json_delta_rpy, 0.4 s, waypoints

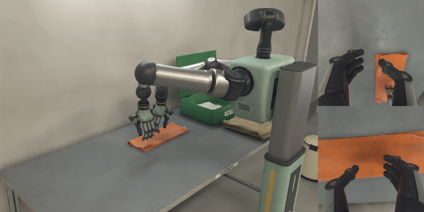R 591 107 63, 0 1 -100, -3 100 1, 60, tips 0 -39 145, 23 38 147, 0 38 147, -23 39 147. L 490 336 123, -1 0 -100, 100 -7 -1, 35, tips 0 27 144, 23 -25 147, 0 -26 147, -23 -25 147. Base. Camera -589 1351 814, 65 -68 -34, -72 -70 2

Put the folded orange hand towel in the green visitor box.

{"right": {"position": {"x": 2.0, "y": 2.4, "z": -31.5}, "rotation": {"roll": 0.0, "pitch": -0.2, "yaw": -0.1}, "thumb": {"thumb_x": 0.0, "thumb_y": -0.5, "thumb_z": 0.3}, "index": {"index_x": 0.0, "index_y": -0.7, "index_z": 0.0}, "ring": {"ring_x": 0.0, "ring_y": -0.7, "ring_z": 0.0}}, "left": {"thumb": {"thumb_x": 0.0, "thumb_y": 0.1, "thumb_z": -0.1}, "index": {"index_x": 0.0, "index_y": 0.0, "index_z": -0.1}, "middle": {"middle_x": 0.0, "middle_y": 0.6, "middle_z": 0.0}, "ring": {"ring_x": 0.0, "ring_y": 0.0, "ring_z": -0.1}}, "base": {"forward": -0.1, "left": 0.0, "turn_left": 0.0}}
